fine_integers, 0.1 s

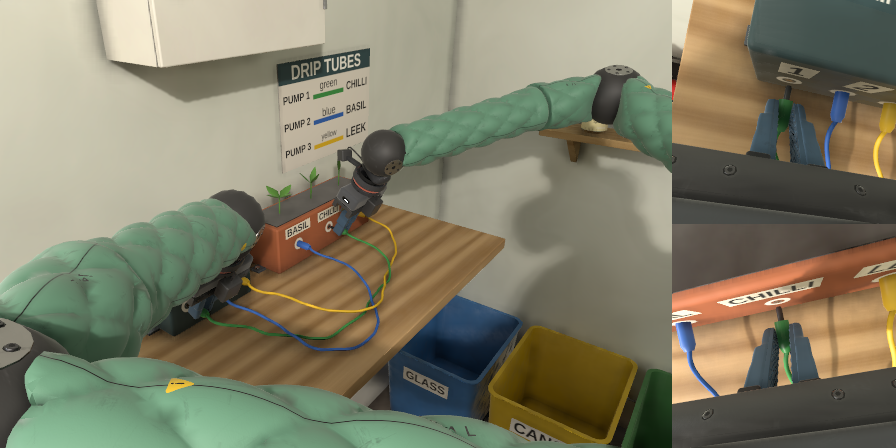R 873 -161 58, 47 3 -88, 5 -100 0, 12. L 859 217 58, 48 2 -88, 5 -100 1, 12. Base. Camera 236 611 541, 58 -69 -43, -76 -65 0
87332,-16148,5802,-30327,-694,-7572,1250,85947,21710,5840,-30362,-714,-7825,1247,0,0,0

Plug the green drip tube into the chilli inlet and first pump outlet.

88111,-16095,5731,-30338,-702,-7550,0,86702,21839,5734,-30362,-720,-7821,0,-3,-2,0
